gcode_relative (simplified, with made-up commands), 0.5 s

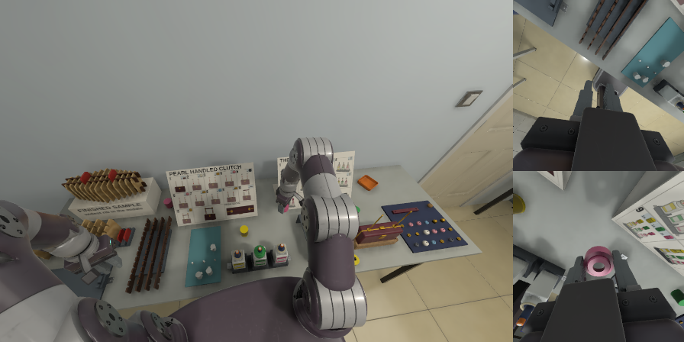R 474 -268 135, 2 0 -100, 64 -77 1, 46. L 305 363 300, 0 0 -100, 31 -95 0, 22. Base. Camera 20 -19 912, 67 -17 -73, -24 -97 0

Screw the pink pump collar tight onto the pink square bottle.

T1 G91 G1 X-43.6 Y-25.0 Z37.3 A-0.3 B0.3 C52.2 S36.2
T2 G91 G1 X0.1 Y-0.3 Z0.1
